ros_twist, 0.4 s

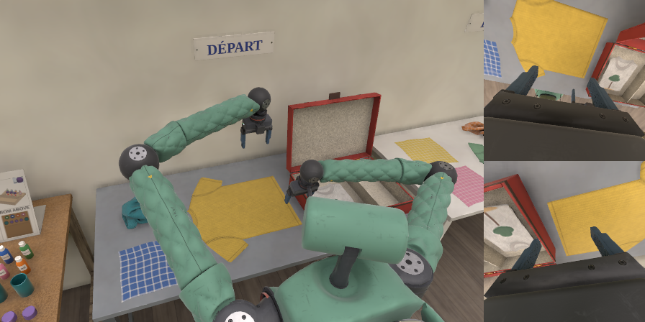R 609 -209 192, 29 0 -96, 0 100 0, 96. L 774 -66 402, 7 0 -100, 0 -100 0, 96. Base. Camera -269 357 1192, 74 -26 -62, -32 -95 1

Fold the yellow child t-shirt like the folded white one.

right_twist: {linear: {x: 0.005, y: -0.005, z: -0.064}, angular: {x: -0.01, y: -0.11, z: 0.00}}
right_gripper: {position: 0.086}
left_twist: {linear: {x: -0.115, y: 0.083, z: -0.164}, angular: {x: 0.00, y: -0.21, z: 0.00}}
left_gripper: {position: 0.086}
cmd_vel: {linear: {x: 0.000, y: 0.000}, angular: {z: 0.000}}
